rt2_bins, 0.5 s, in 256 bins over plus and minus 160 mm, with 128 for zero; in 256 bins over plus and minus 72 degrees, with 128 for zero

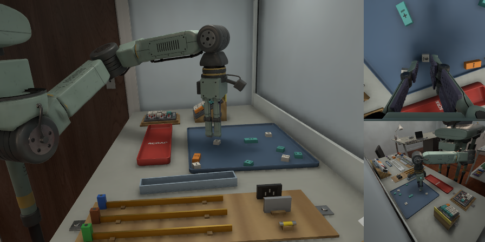R 694 112 52, 0 1 -100, -49 -87 0, 25. Base. Camera 561 -579 288, 5 96 -29, 100 -7 -6

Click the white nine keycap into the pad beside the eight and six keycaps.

0 130 124 125 128 128 127 203 128 128 128
